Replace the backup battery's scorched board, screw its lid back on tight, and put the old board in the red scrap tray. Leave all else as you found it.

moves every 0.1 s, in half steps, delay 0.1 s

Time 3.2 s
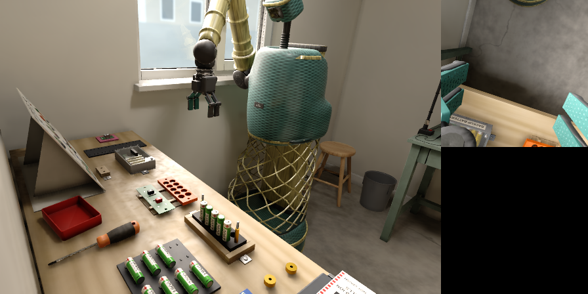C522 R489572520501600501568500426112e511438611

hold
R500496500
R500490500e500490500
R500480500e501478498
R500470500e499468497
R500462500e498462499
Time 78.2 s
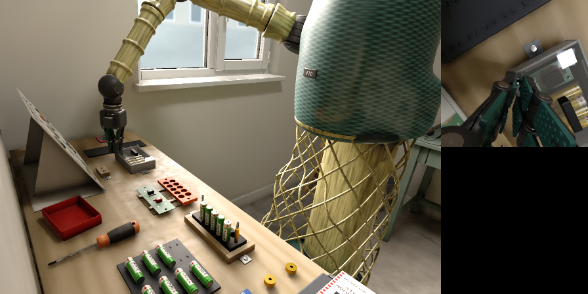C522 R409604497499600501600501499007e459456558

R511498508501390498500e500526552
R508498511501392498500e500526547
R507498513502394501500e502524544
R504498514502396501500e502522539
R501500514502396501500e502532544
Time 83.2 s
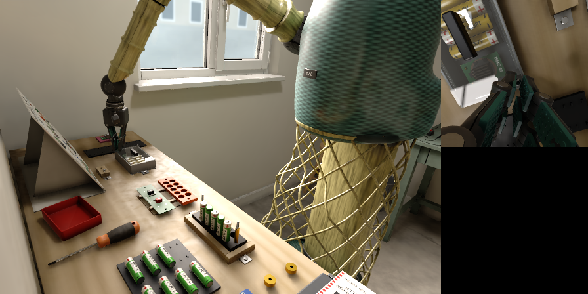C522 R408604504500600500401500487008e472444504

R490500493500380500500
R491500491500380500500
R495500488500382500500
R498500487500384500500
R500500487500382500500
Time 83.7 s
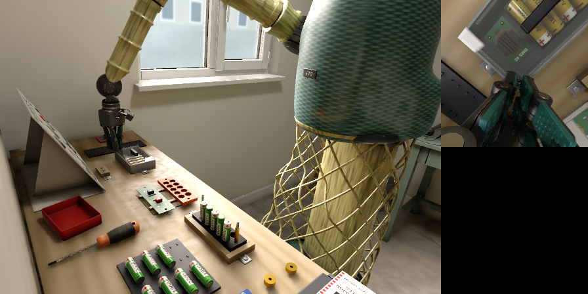C522 R405604502500600501470501405007e467444520

R503500486498382499500
R507500488498382499500e485510571
R510498490498382499500e485514571
R512500490501384498500e488516570
R514498491501384498500e488518570
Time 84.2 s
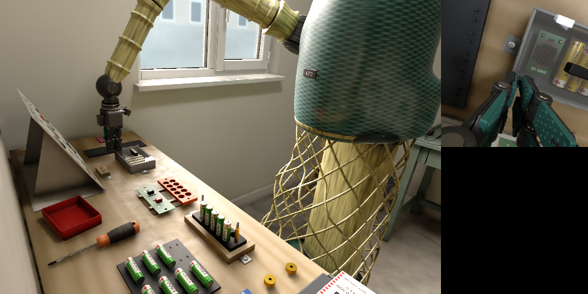C522 R406604498499600501573501432007e463447535

R516498495499382497500
R517498498499382497500
R517498502501384498500
R516498504501384498500
R514498508501386498500e496528568
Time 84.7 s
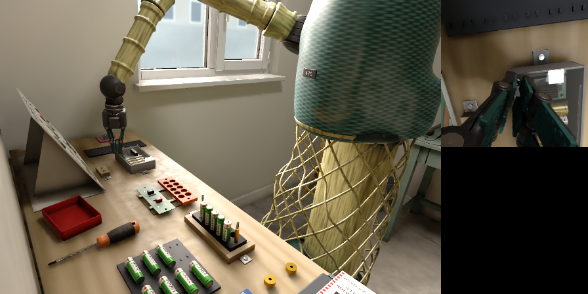C522 R410604497499600500593501537007e461452552

R513498509501388498500e497530566
R510498512501390498500e498530560
R507498513503394499500e499528554
R507498513503396499500e501528550
R504498514503398499500e501528546
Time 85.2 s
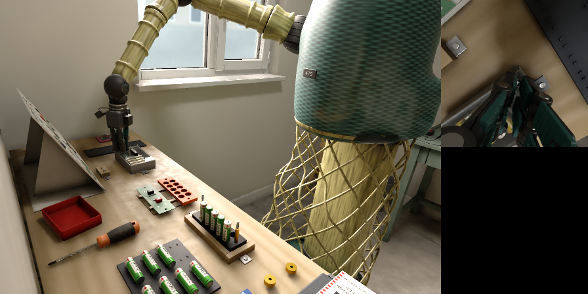C522 R412604500500600500514500599007e460459568

R501498512503398499500e503524542
R499498511503398499500e503550563
R497498510503408499500e504582582
R498498508500446500500e506556557
Re503518520
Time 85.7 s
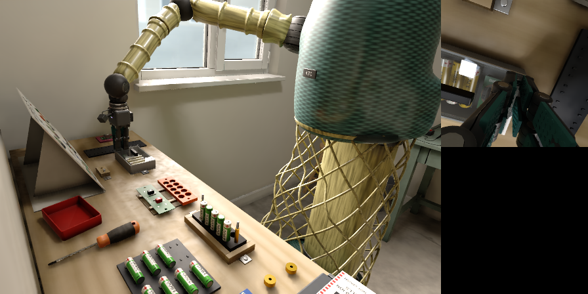C522 R411604503500600500431499572007e460472585

hold
hold
R507498495501544498510e496450452
R509498491499586497500e493410403
R508498489500602500500e498420410
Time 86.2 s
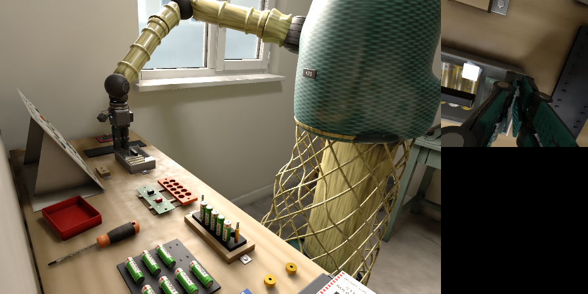C522 R412604503500600499446501584012e460471583

R506498485500604500500
R502498488500604500500
R494498490500606500500
R494498486498608499500
R495498484498612499500e501476446
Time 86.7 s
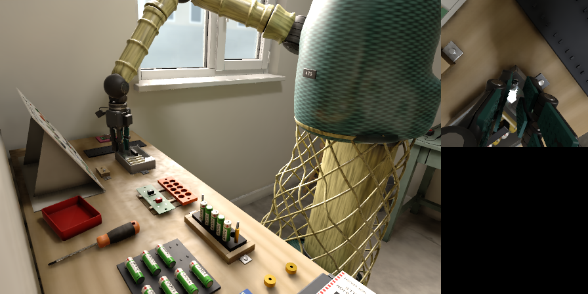C522 R412604500500600500542500591018e460456564

R493498487500616500500e503476443
R488498493500618500500
R486500497500618500500
R488500498500616500500
R488498501500616500500
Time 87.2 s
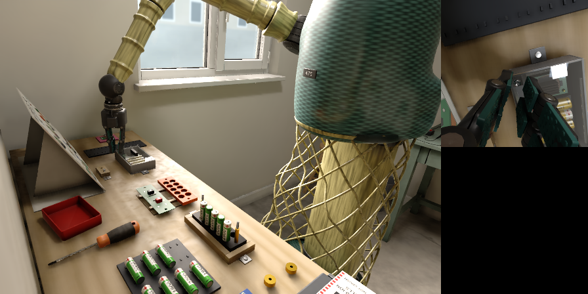C522 R409604497500600500600500503018e461450548

R486496504499616502500
R489498508499616502500
R491500509500618500500
R494500511498618499500
R498500512500616500500
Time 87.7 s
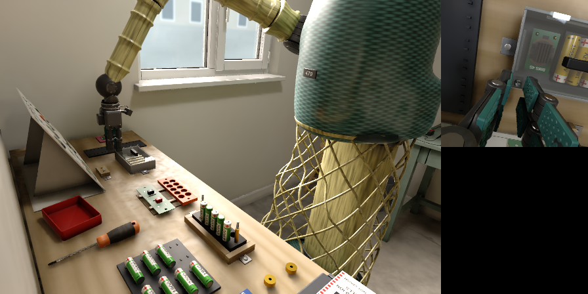C522 R406604499500600500545500411017e464446531

R500500513500616500500
R502500513500616500500e513496450
R507500513500616500500
R510500512500616500500
R510500510500616500500
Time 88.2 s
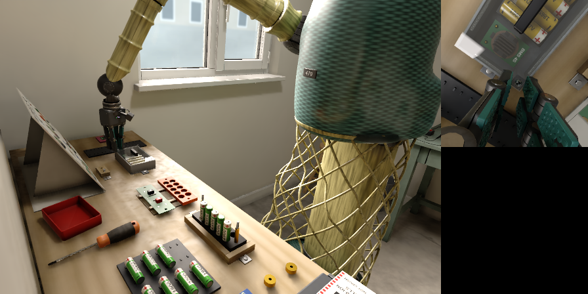C522 R406604503500600500440500420017e468444516

R512500507500618500500
R514500503500618500500
R515500501500616500500
R513500498500602500500
R506500497500558500500
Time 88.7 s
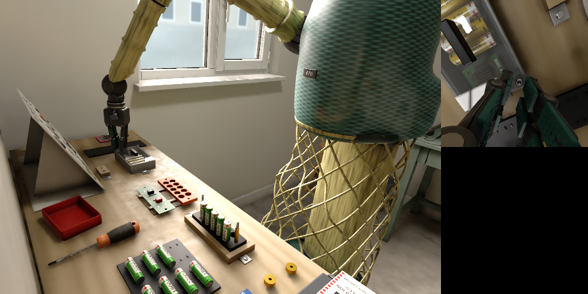C522 R409604504500600500402500519017e474445499

hold
hold
hold
R495500502500450500482
R488500501500400500500
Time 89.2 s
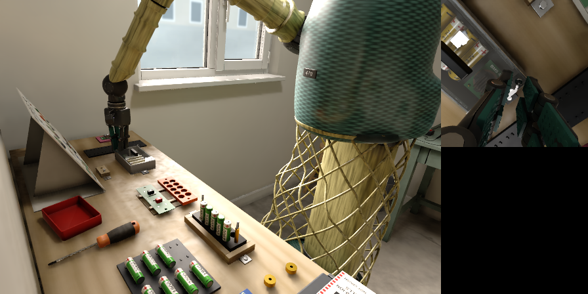C522 R409604504500600500404500529017e476446495

R486500501500384500500
R490500497500382500500
R490500493500380500500
R491500491500380500500
R495500488500382500500e480500567
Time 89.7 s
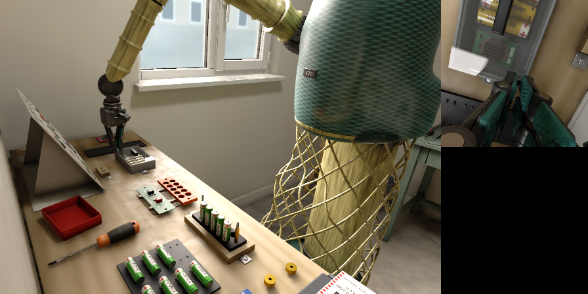C522 R406604503500600501431501427007e470444510

R498500487500382500500
R500500487498382499500
R503500486498384499500
R507500488498384499500
R509500487498382499500
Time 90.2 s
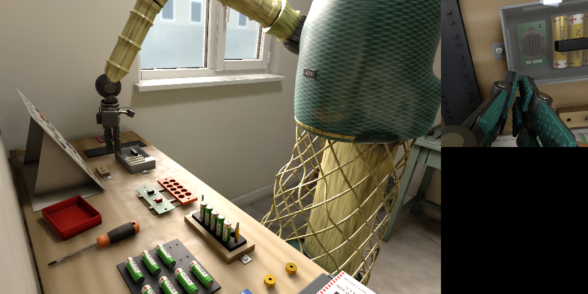C522 R405604499499600501536501407007e465445526

R512500490501382498500
R514500491501384498500
R516498495499384497500
R517498498499382497500e488522578
R517498502501384498500e490524578
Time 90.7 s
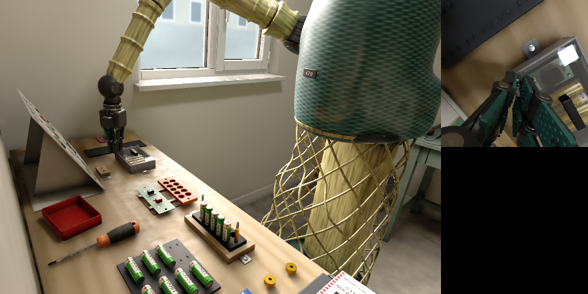C522 R408604497499600501600501493007e462448541

R516498504501384498500e492526575
R514498508501384498500
R513498509501384498500
R510498510501388498500
R507498513503392499500
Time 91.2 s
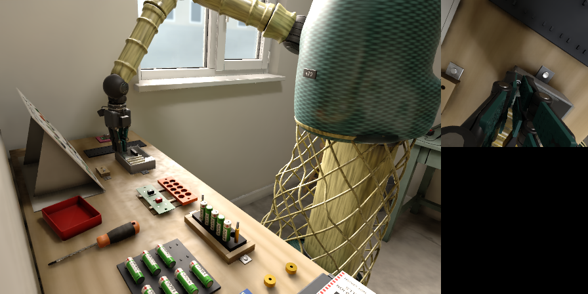C522 R412604499499600500550501586007e460454560

R505498512503394499500e498532555
R502498513503398499500e499534554
R501498512503398499500
R499500511503398499500e501548557
R498498508503412499500e503572576
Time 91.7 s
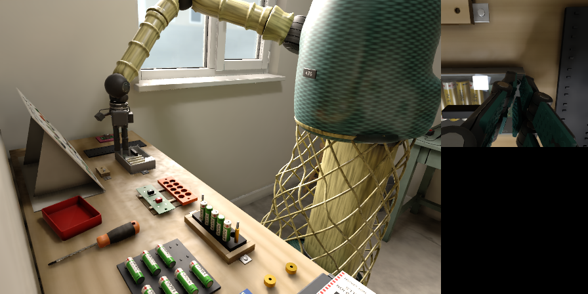C522 R412604502499600500454500589007e460462574

R499498506500450500500e502550551
hold
hold
hold
R507500495501544498510e497454451
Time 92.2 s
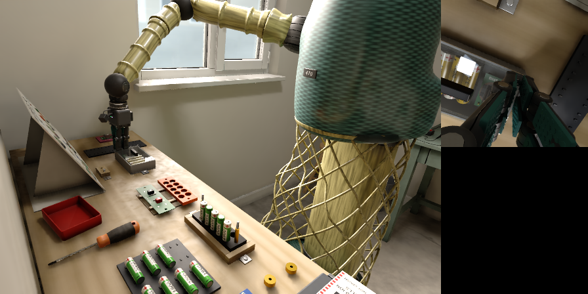C522 R411604503499600500429500570007e460471585

R507498490499588497500e497428421
R507498488500602500500e499444434
R504496484500604500500
R502498488498604499500
R497500489498604499500
